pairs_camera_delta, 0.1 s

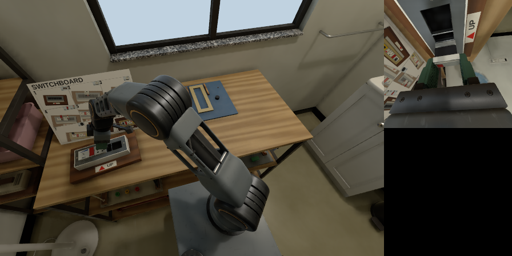R -381 56 668, -40 65 65, 37 76 -53, 44. Base. Camera 713, 0 -57 -82

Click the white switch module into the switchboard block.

position x=+2 y=+0 z=+5 grip=-8 | base forward=+0 left=+0 turn_left=+0.0
